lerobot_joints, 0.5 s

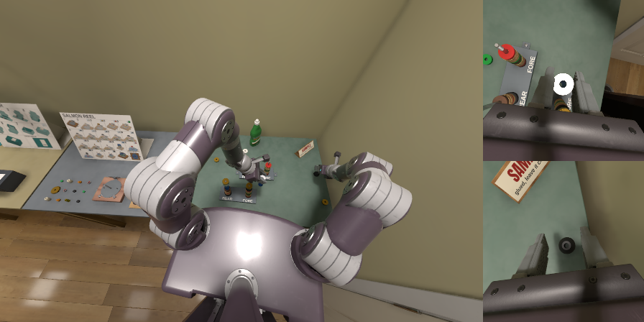R joints 28 52 56 49 112 20 39, 547 -368 75, 57 5 -82, 9 -100 0, 50. L joints -19 12 57 99 104 31 19, 351 -29 212, 11 -56 -82, -98 -18 0, 29. Torso joints 874. Base. Camera 10 11 915, 51 10 -86, 18 -98 0
{"right_j1.pos": 27.9, "right_j2.pos": 51.9, "right_j3.pos": 56.0, "right_j4.pos": 48.9, "right_j5.pos": 111.7, "right_j6.pos": 19.5, "right_j7.pos": 39.3, "right_grip.pos": 53, "left_j1.pos": -19.1, "left_j2.pos": 12.2, "left_j3.pos": 57.5, "left_j4.pos": 99.1, "left_j5.pos": 103.7, "left_j6.pos": 30.6, "left_j7.pos": 18.8, "left_grip.pos": 31, "t1.pos": 874.1, "forward.pos": 0.0, "left.pos": 0.0, "turn_left.pos": 0.0}

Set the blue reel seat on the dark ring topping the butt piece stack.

{"right_j1.pos": 27.9, "right_j2.pos": 51.9, "right_j3.pos": 56.0, "right_j4.pos": 48.9, "right_j5.pos": 111.7, "right_j6.pos": 19.5, "right_j7.pos": 39.3, "right_grip.pos": 53, "left_j1.pos": -2.7, "left_j2.pos": 18.8, "left_j3.pos": 35.7, "left_j4.pos": 103.7, "left_j5.pos": 70.7, "left_j6.pos": 34.7, "left_j7.pos": 38.7, "left_grip.pos": 26, "t1.pos": 874.1, "forward.pos": 0.0, "left.pos": 0.0, "turn_left.pos": 0.0}
